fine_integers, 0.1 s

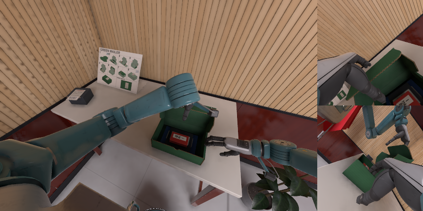R 472 -123 845, 6 50 -86, 0 87 50, 81, tips 15 -1 124, 21 95 126, 4 95 126. L 508 43 1027, 18 0 -98, -98 0 -18, 94, tips 15 9 124, 21 -98 127, 4 -102 125. Base. Head 22 44. Camera 145 30 1364, 67 27 -69, 37 -93 0
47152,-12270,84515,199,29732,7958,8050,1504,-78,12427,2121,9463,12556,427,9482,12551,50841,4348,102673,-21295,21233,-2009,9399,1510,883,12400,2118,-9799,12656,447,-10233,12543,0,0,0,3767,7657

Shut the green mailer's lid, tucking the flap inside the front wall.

47074,-12426,83444,247,29907,7417,6523,1521,-35,12415,2141,8498,12685,328,8788,12550,51563,4341,101843,-21593,21526,-1403,9427,1491,877,12440,2129,-10155,12583,452,-10254,12541,1,6,0,3746,7655
